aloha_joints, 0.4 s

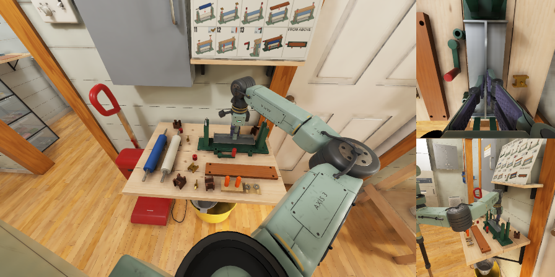R joints 37 97 -82 93 -83 97 -50, 757 91 74, 1 0 -100, 96 29 0, 3. Torso joints 605. Base. Head 21 43. Camera 233 30 539, 68 26 -69, 36 -93 0
[0.649, 1.691, -1.438, 1.626, -1.448, 1.694, -0.874, 0.03, 0.605, 0.000, 0.000, 0.000, 0.369, 0.758]

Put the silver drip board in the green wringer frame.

[0.654, 1.661, -1.468, 1.646, -1.471, 1.666, -0.866, 0.00, 0.605, 0.000, 0.000, 0.000, 0.367, 0.756]
